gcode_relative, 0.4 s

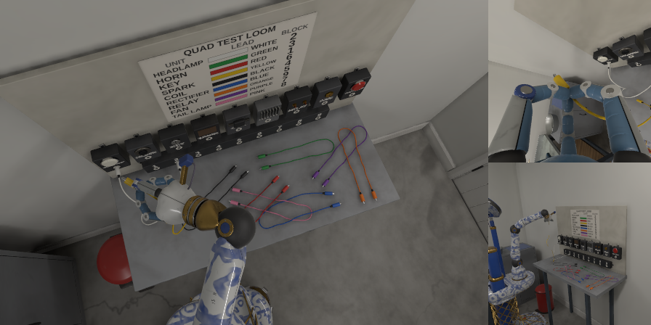R 500 -11 527, 63 67 -38, -26 -28 -92, 0, tips 0 -8 131, 7 3 133, -9 2 133. Base. Camera 261 -171 1225, 30 -10 -95, -32 -95 0

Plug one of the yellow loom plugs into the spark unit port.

G91 G1 X2.1 Y-4.7 Z31.0 A1.5 B-1.5 C-4.4 S13.6
